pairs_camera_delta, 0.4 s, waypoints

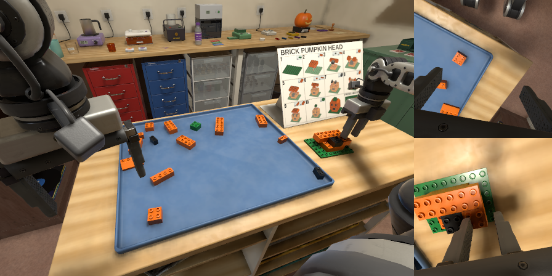R 475 -15 625, 0 79 61, 98 -13 18, 31. L -158 69 274, 0 78 62, -84 34 -43, 110. Base. Camera 1223, 0 -78 -62

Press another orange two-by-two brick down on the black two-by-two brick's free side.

R: position x=-19 y=-25 z=-7 rotation rx=+0.1 ry=+11.3 rz=+9.1 grip=+6 | L: position x=+0 y=+0 z=+0 | base forward=+0 left=+0 turn_left=+0.0
